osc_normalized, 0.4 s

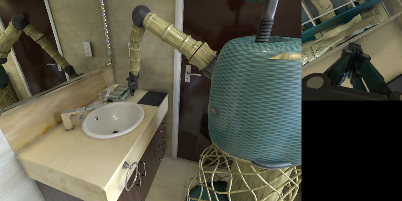R 514 -827 33, 13 -43 -89, -96 -28 0, 0. Base. Camera 573 552 634, -15 -88 -45, -98 19 -4

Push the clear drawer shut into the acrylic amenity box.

[0.229, -0.126, 0.006, 0.000, 0.000, 0.000, 1.00, 0.000, 0.000, 0.000]
